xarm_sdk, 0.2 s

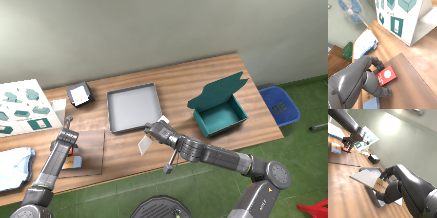R 467 -230 194, 37 17 -91, 83 39 41, 36, tips 14 21 124, 24 73 126, 6 73 125, -10 43 56, -22 41 51. L 667 192 28, 0 0 -100, -36 -93 0, 70, tips 15 -4 125, 23 -89 125, 6 -89 125, -10 -40 66, -21 -39 59. Base. Camera 241 -187 910, 40 -18 -90, -46 -89 -3
right.set_servo_cartesian([467.3, -229.7, 193.8, 156.0, 0.0, 115.0])
right.set_gripper_position(320)
right.move_thumb(14.4, 21.5, 124.1)
right.move_index(24.0, 72.7, 125.7)
right.move_middle(5.7, 72.6, 125.4)
right.move_ring(-10.0, 43.3, 55.7)
right.move_little(-21.7, 41.4, 51.3)
left.set_servo_cartesian([667.4, 191.6, 28.4, -179.8, 0.1, -20.9])
left.set_gripper_position(619)
left.move_thumb(15.0, -4.2, 124.6)
left.move_index(23.5, -88.9, 125.3)
left.move_middle(6.4, -89.2, 125.1)
left.move_ring(-10.0, -40.4, 65.9)
left.move_little(-21.0, -39.4, 59.4)
base.move(0.0, 0.0, 0.0)

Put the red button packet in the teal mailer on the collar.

right.set_servo_cartesian([467.4, -229.4, 193.8, 156.0, 0.0, 115.0])
right.set_gripper_position(192)
right.move_thumb(16.0, 31.7, 122.3)
right.move_index(23.1, 67.9, 125.0)
right.move_middle(6.0, 68.6, 124.2)
right.move_ring(-10.4, 42.7, 55.7)
right.move_little(-21.3, 41.4, 51.4)
left.set_servo_cartesian([667.5, 192.3, 26.7, -179.8, 0.0, -20.9])
left.set_gripper_position(621)
left.move_thumb(15.0, -4.0, 124.6)
left.move_index(23.4, -89.1, 125.3)
left.move_middle(6.4, -89.4, 125.2)
left.move_ring(-10.1, -40.5, 65.7)
left.move_little(-20.6, -38.9, 59.2)
